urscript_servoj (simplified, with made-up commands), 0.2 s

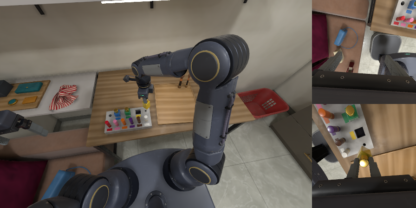R joints -36 34 -14 97 -12 59 -39, 444 -55 168, -1 0 -100, 94 -34 0, 24. L joints -20 -18 -27 103 -28 91 -7, 271 384 322, 0 0 -100, 0 -100 0, 110. Torso joints 483. Camera 41 -16 705, 55 -14 -83, -24 -97 0
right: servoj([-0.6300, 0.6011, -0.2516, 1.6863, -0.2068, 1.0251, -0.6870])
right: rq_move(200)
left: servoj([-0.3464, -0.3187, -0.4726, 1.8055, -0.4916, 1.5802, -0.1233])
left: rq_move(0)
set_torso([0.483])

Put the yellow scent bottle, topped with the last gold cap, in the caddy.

right: servoj([-0.5781, 0.6279, -0.1559, 1.6601, -0.2528, 1.0291, -1.0877])
right: rq_move(255)
left: servoj([-0.3465, -0.3183, -0.4721, 1.8048, -0.4916, 1.5810, -0.1230])
